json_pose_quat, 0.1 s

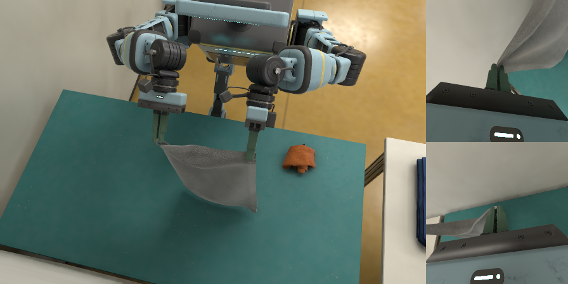R 663 -121 1323, 81 0 -59, -2 -100 -2, 3. L 667 118 1325, 82 -1 -57, -57 1 -82, 3. Base. Camera 997 128 2106, -40 -13 -91, -21 98 -4
{"right": {"position": [0.663, -0.121, 1.323], "rotation": [0.004, -0.891, 0.010, -0.455], "gripper": 0.003}, "left": {"position": [0.667, 0.118, 1.325], "rotation": [0.328, -0.622, 0.630, -0.330], "gripper": 0.003}, "base": [0.000, 0.000, 0.000]}

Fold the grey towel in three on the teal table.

{"right": {"position": [0.663, -0.121, 1.324], "rotation": [0.004, -0.891, 0.011, -0.455], "gripper": 0.000}, "left": {"rotation": [0.329, -0.621, 0.630, -0.330], "gripper": 0.000}}
